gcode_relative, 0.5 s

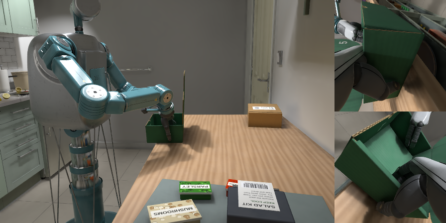R 476 -123 876, 15 -9 -98, 3 100 -9, 33, tips 15 21 124, 21 72 125, 4 67 125. L 471 106 875, 63 -1 -77, -5 100 -5, 3, tips 16 -39 122, 23 -56 123, 5 -58 124. Base. Camera 585 -1217 1230, -10 97 -21, 99 10 -4

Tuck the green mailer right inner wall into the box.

T1 G91 G1 X-0.7 Y-0.3 Z-0.8 A0.0 B0.2 C-0.1 S0.0
T1 M100 (thumb) 4.4 42.1 -16.5
T1 M100 (index) -1.5 -28.6 -9.6
T1 M100 (middle) 0.0 -12.0 -5.7
T2 G91 G1 X0.0 Y0.0 Z0.0 A0.0 B0.0 C0.0 S0.0
